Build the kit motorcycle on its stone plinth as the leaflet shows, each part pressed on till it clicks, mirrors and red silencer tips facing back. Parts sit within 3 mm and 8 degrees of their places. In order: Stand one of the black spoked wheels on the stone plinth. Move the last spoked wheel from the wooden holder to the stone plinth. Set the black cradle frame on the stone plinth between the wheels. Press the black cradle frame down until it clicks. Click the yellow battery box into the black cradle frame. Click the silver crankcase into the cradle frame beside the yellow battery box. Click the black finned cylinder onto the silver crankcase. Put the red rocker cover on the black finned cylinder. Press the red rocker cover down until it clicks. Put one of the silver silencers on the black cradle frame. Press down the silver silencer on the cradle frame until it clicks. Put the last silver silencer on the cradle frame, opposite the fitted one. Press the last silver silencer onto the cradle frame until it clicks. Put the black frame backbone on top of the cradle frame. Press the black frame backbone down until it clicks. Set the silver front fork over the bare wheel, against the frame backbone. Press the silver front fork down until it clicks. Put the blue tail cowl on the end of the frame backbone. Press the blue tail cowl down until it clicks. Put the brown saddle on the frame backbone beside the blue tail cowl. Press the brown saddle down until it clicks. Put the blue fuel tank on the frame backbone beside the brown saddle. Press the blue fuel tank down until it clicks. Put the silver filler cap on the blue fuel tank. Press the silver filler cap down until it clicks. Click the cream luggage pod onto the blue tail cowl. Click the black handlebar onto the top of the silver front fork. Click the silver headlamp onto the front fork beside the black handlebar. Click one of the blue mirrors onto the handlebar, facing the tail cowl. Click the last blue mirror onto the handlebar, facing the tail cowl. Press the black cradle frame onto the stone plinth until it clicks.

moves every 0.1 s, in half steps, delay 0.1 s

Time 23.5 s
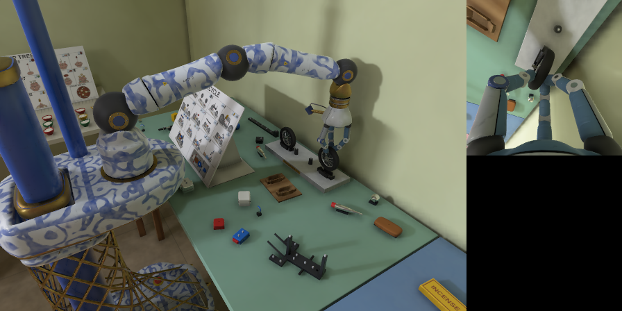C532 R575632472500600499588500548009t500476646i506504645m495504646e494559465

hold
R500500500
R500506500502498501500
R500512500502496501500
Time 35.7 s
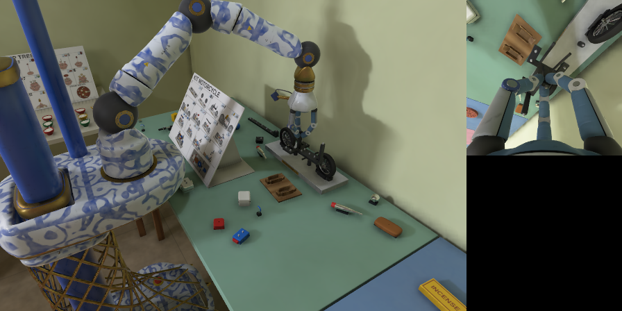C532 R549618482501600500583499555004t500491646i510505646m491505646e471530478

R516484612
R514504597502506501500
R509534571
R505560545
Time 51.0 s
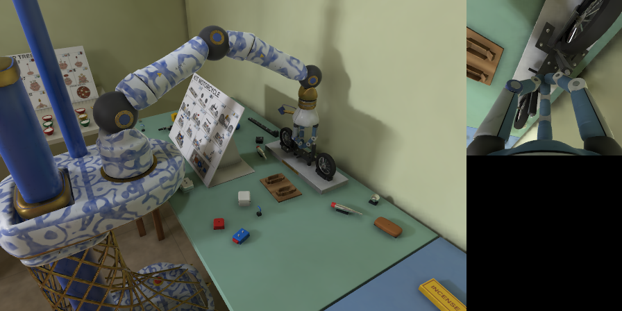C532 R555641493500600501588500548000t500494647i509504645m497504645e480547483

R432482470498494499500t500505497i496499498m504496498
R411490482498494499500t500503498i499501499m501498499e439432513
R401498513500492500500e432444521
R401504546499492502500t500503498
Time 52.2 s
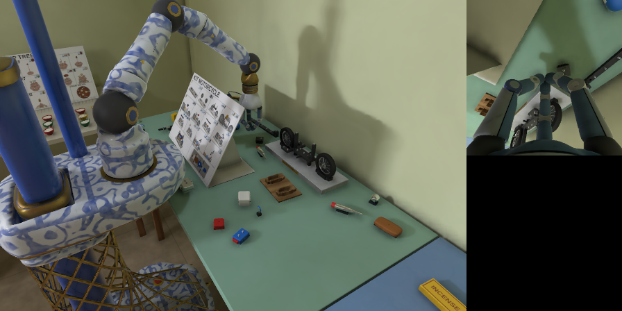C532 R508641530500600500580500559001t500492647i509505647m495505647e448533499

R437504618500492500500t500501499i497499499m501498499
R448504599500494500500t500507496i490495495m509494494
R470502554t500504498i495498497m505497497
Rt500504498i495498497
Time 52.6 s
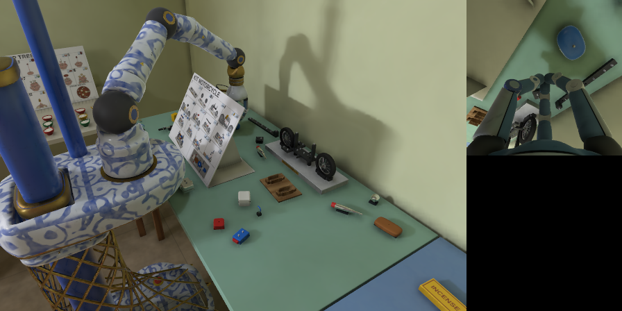C532 R495642552500600499577500563000t500492647i508504647m495504647e440541508

hold
hold
R499500502
R498502508
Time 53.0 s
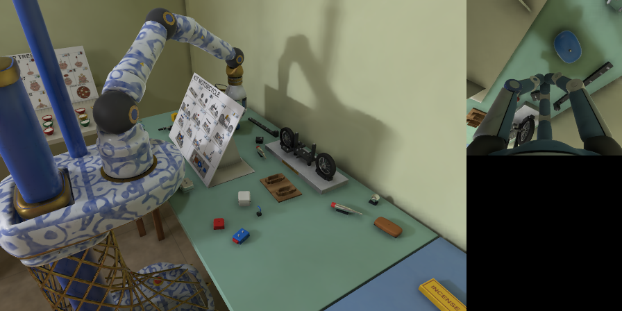C532 R495642552500600500577500563000t500492647i508504647m495504647e440540507

R494504522
R473506558500496500500
R447506592500494500500m504497497
R432504611500492500500
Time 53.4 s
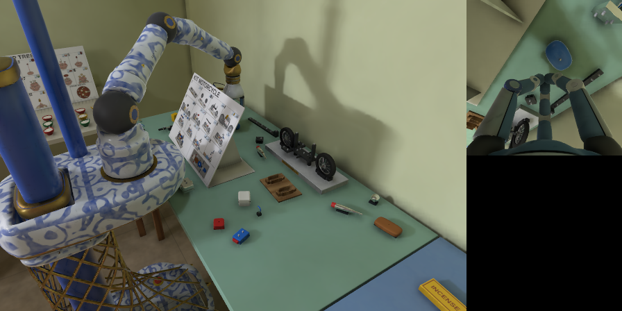C532 R490643564500600500576500565000t500492647i508504647m495504647e438546511

R426506609503492499500
R417506600503492499500i496498498
R405506588502494501500
R394506574502494501500
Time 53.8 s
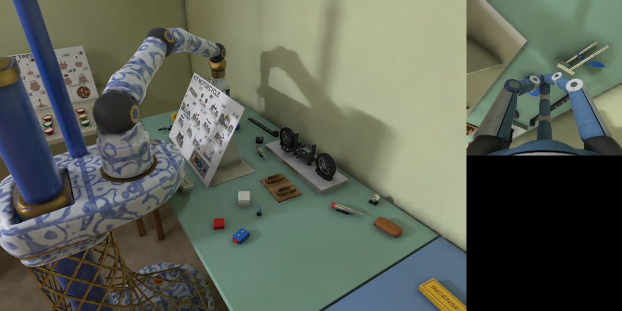C532 R472644585500600500573500569000t500492647i508504647m495504646e434559517

R384506558502492501500
R376504543502492501500e436518514
R374504533502492501500m504497498
R374506527502492501500
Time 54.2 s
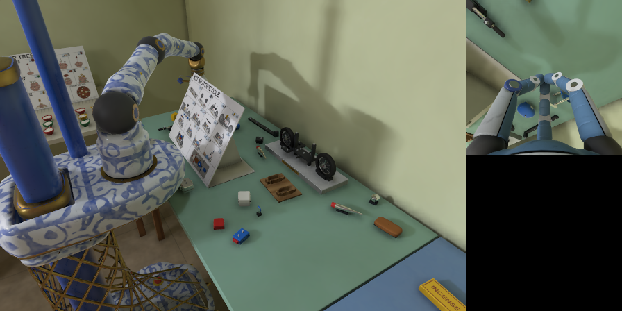C532 R447645594500600500569500573000t500492647i508504647m495504646e422563519

R380508519502492501500
R402512511
R428514508500496500500
R461514503
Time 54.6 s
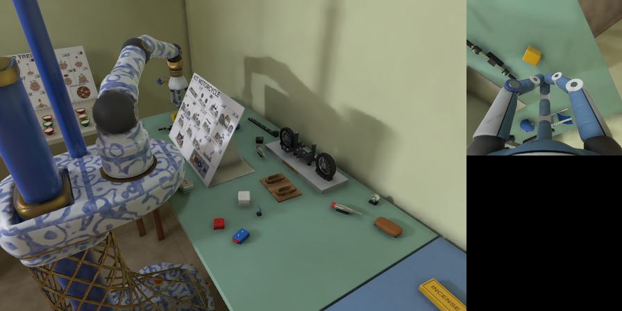C532 R426647597500600500566500576000t500492647i508504647m495504647e411565519

R481510502
hold
R498502499
hold
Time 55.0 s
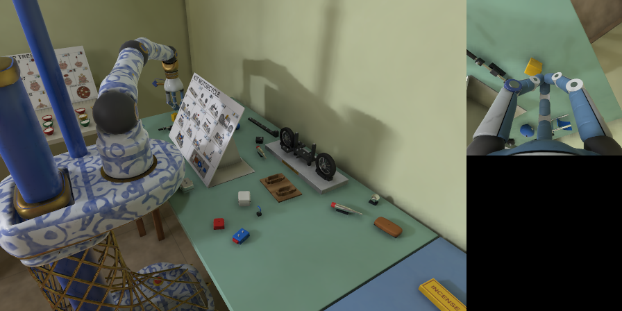C532 R423649597500600500565500576000t500492647i508504647m495504647e410566520

hold
Rt500494499i505503500m494503500
hold
Rt500494499i504503500
Rt500493499i505504500m495502500
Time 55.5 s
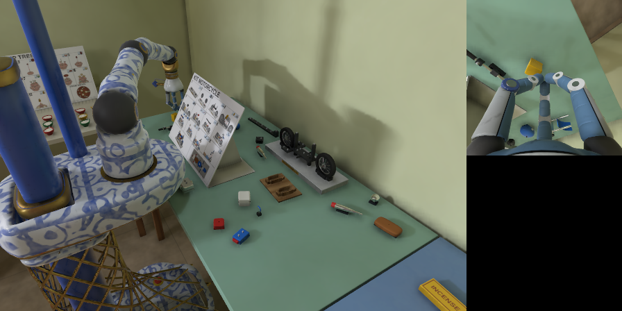C532 R423649597500600500565500576008t500488646i511506646m491506646e410566520

Rt500493499m494502500
Rt500493500m496501500
Rt500490501m497501500
Rt500489501
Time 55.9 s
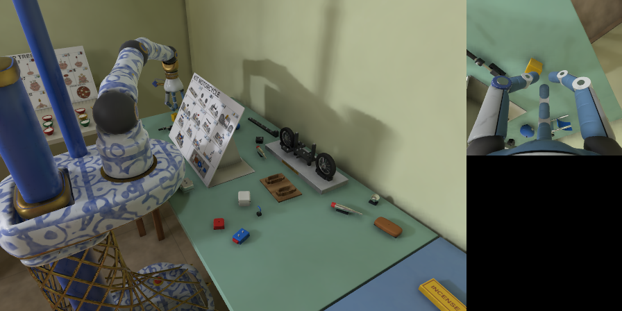C532 R423649597500600500565500576020t500480645i515509646m486508646e410566520

Rt500489501
Rt500489501
Rt500489500
Rt500491500
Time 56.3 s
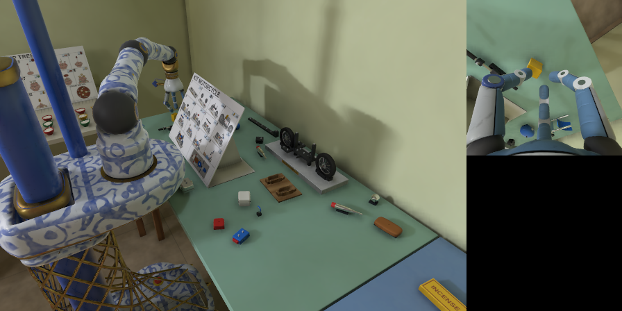C532 R423649597500600500565500576030t500466647i515509646m485509646e410566520

hold
hold
hold
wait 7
R500506496499500502500
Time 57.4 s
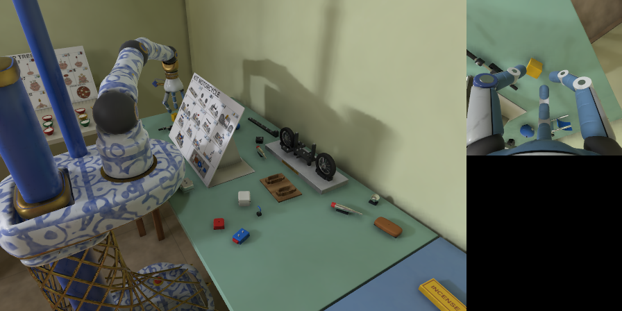C532 R423649597500600500565500576035t500459646i515509646m485509646e410566520

R501514489
R501528489
R501538494
R499534497
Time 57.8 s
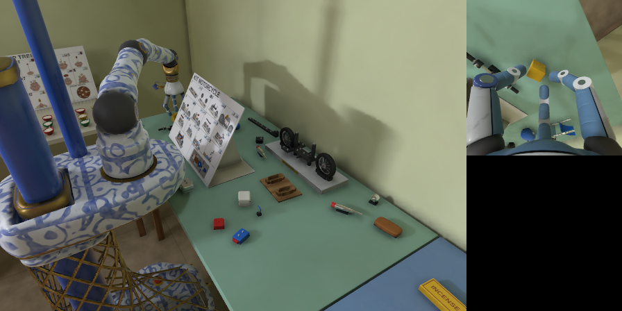C532 R423654596499600500565501576035t500459646i515509646m485509646e410567520

R501522498
hold
hold
hold
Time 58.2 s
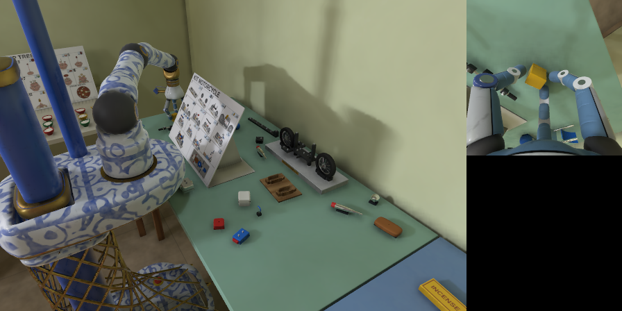C532 R423657596499600500565501576035t500459646i515509646m485509646e410568520

hold
Rt500502500i498499500m502499500
R500500500t500505500i496498500m504498500
hold
Rt500505500i496498500m504498500
Rt500505500i496497500m504498500
Rt500505500i496497500m504498500
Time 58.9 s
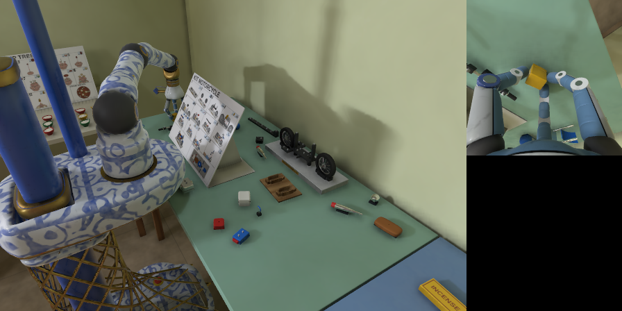C532 R423657596499600500565501576025t500464646i511507647m489507647e410568520

Rt500501500i499499500m501499500
Rt500505498i494496496m506496496
Rt500511497i488492492m512492492
Rt500514495i485490489m515490489
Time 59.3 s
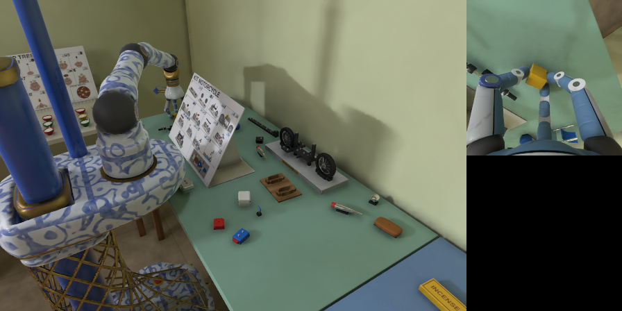C532 R423657596499600500565501576023t500465647i510506647m491506647e410568520

Rt500514496i488491492m511492493
Rt500515495m510492493
hold
R507494499i490491493m510491494
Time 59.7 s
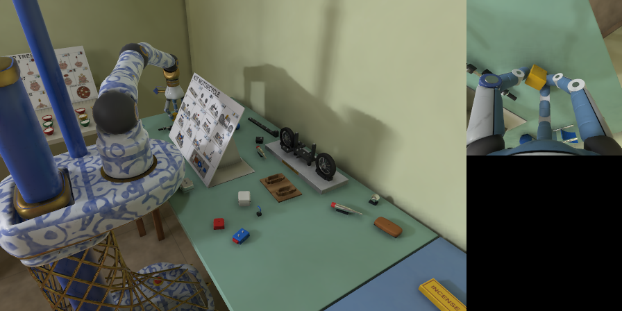C532 R423657596499600500565501576017t500466646i506505645m494505644e410568520

R519490498500502500500
R542484496
R567482494500504500500i490490493m509490493
R595480492499504502500
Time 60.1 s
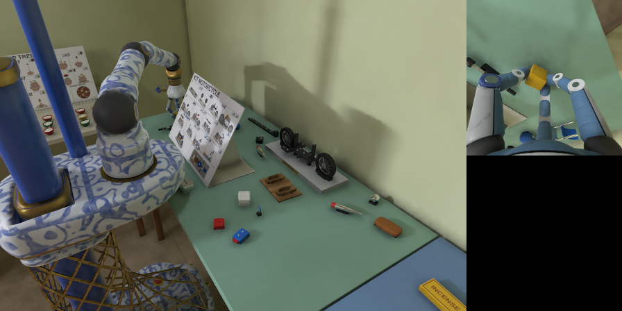C532 R428655595499600500566500575017t500466646i507505645m494505645e412567520

R616482489499506502500
R627482480500506500500
R626482473500506500500
R621480460500506500500e555484491
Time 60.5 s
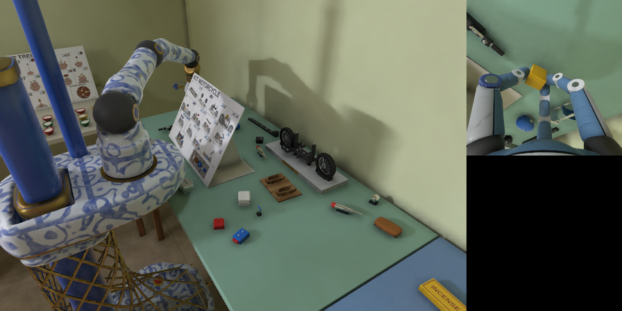C532 R454651592498600500569501572017t500466646i507505645m494504645e428565519

R615480448500508500500i491489493m508489493e546472487
R606480431500508500500e535452481
R595480417500506500500e529440476
R584480403500506500500e522434473
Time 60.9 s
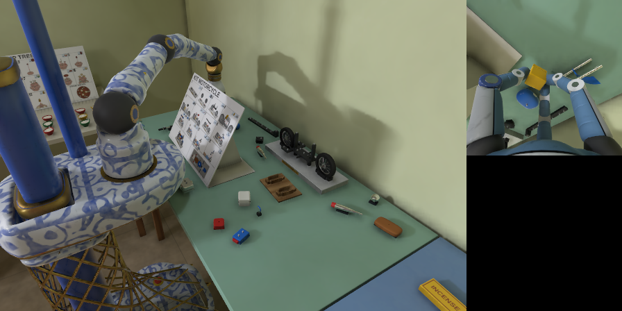C532 R475648583498600500572501569017t500466646i507504645m494504645e435560517

R575480394498506499500
R568480389497506501500
R566480385497506501500i492489493m507490493
R564482384497508501500
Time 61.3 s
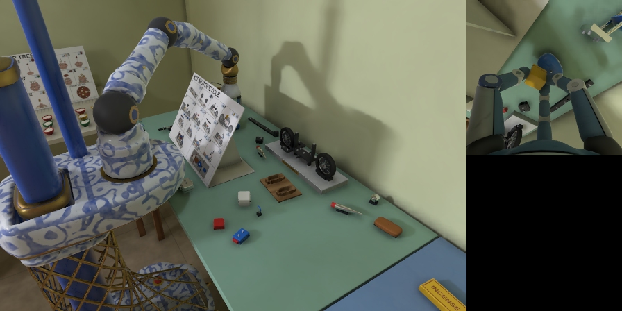C532 R491644561497600501575501566017t500465646i507504645m494504645e440546510

R562480383497508501500e526454464
R562480383497506501500m506490494e528462465
R561482385497506501500e531466462
R562482383498506499500e538470458
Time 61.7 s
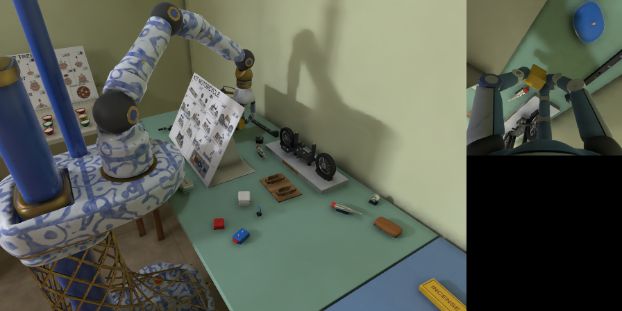C532 R506640534497600501579502562017t500465646i507504645m494504645e448533500

R562482383499506502500e539476459
R564482384499506502500i493489494m505490495
R567482388497506501500
R571482392498506499500
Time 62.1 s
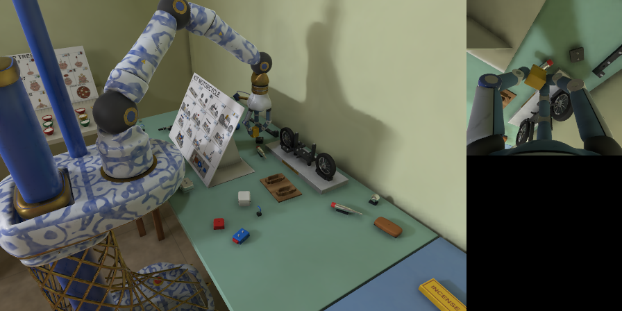C532 R518636513496600501581502559017t500465646i507504645m494504645e455530493

R576480401498508499500
R583480422499508502500
R591482453499506502500
R595484496498506499500e560560495
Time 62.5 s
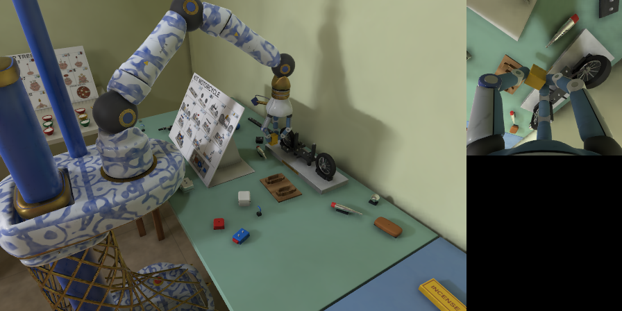C532 R534632493496600501584503554017t500465646i507504645m494504645e466530484

R593490533498506499500t500516495i494489494m504489495
R574510553500506500500
R557532553501504498500
R534548540
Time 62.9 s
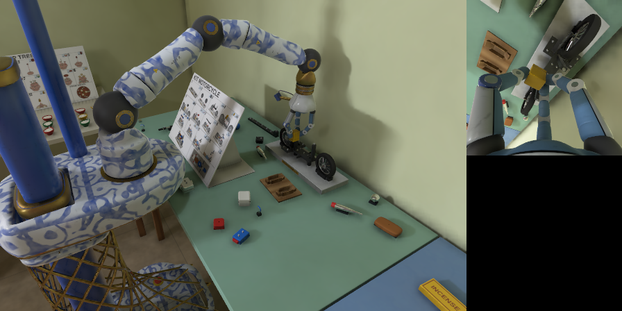C532 R554632498495600499586505550017t500465646i507504645m494503645e481550483

R516554523
R506542510503502499500
R503526504
R499512502501500498500
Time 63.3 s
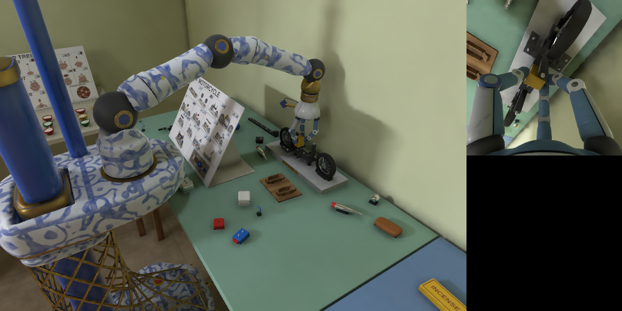C532 R557641502495600500587504550017t500465646i507504645m494503645e485557483

hold
hold
hold
R500504500501500498500
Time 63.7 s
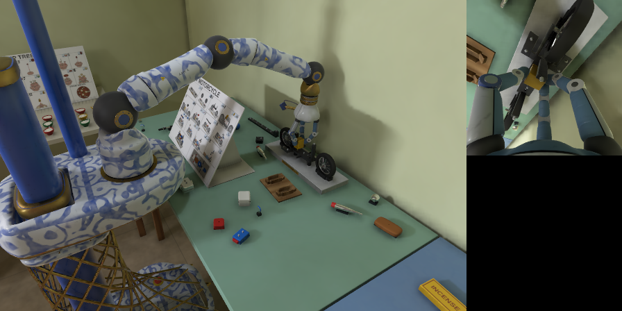C532 R557642502496600500587504550017t500465646i507504645m494503645e484557483

R503506499
R503508499
R501508498m504490496
R500506500
